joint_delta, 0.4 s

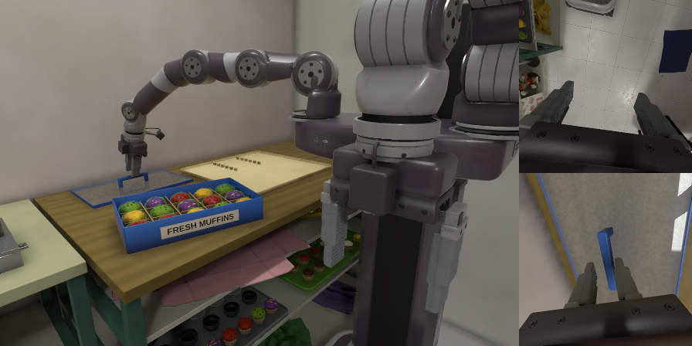R joints 66 84 -9 49 -12 39 -58, 296 -780 64, 0 -34 -94, -1 94 -34, 30. L joints -2 32 12 100 0 36 2, 466 175 172, 0 0 -100, 0 100 0, 94. Torso joints 746. Base. Camera 747 283 358, -68 -67 -28, -70 72 -2

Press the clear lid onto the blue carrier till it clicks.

R501575492414505518492500 L500500500500500500499500 B500500500
